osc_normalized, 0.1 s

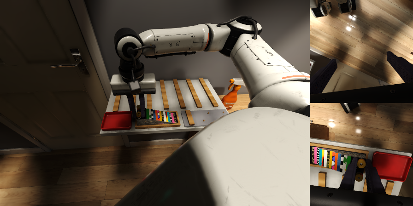R 403 -201 82, 0 0 -100, 60 80 0, 21. L 405 245 254, 0 0 -100, 0 100 0, 128. Base. Head -40 46. Camera 131 -52 454, 53 -45 -72, -65 -76 0

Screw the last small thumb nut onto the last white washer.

[0.000, 0.000, 0.000, 0.000, 0.000, -0.314, 0.83, 0.000, 0.000, 0.000, 0.000, 0.000, 0.000, -1.00, 0.000, 0.000, 0.000, 0.000, 0.000]
